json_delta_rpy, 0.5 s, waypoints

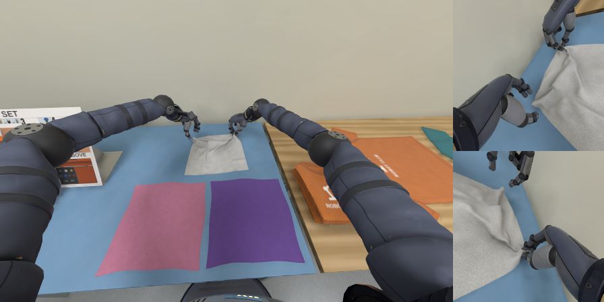R 751 -83 25, 9 2 -100, 64 76 7, 0, tips 17 45 122, 25 54 125, 7 56 124, -11 43 56, -22 42 51. L 710 130 67, 0 0 -100, -88 47 0, 42, tips 15 -19 125, 23 -76 125, 6 -76 125, -10 -40 66, -21 -39 60. Base. Head -3 46. Camera 131 -4 532, 70 -4 -72, -5 -100 0

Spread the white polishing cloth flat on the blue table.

{"right": {"position": {"x": 0.0, "y": -0.1, "z": 0.0}, "thumb": {"thumb_x": 4.9, "thumb_y": 35.8, "thumb_z": -23.4}, "index": {"index_x": -5.4, "index_y": -19.9, "index_z": -10.4}, "middle": {"middle_x": -2.7, "middle_y": -19.3, "middle_z": -11.4}, "ring": {"ring_x": -0.1, "ring_y": -0.3, "ring_z": -0.1}, "little": {"little_x": 0.5, "little_y": 0.3, "little_z": 0.2}}, "left": {"position": {"x": 11.9, "y": 0.5, "z": -33.1}, "rotation": {"roll": -0.1, "pitch": -0.3, "yaw": 11.8}, "grip": 0.42, "thumb": {"thumb_x": 0.4, "thumb_y": -1.1, "thumb_z": 0.0}, "index": {"index_x": 0.0, "index_y": 2.1, "index_z": 0.0}, "middle": {"middle_x": 0.0, "middle_y": 1.5, "middle_z": 0.0}, "ring": {"ring_x": 0.0, "ring_y": -0.1, "ring_z": -0.4}, "little": {"little_x": -0.6, "little_y": -0.9, "little_z": -1.0}}}
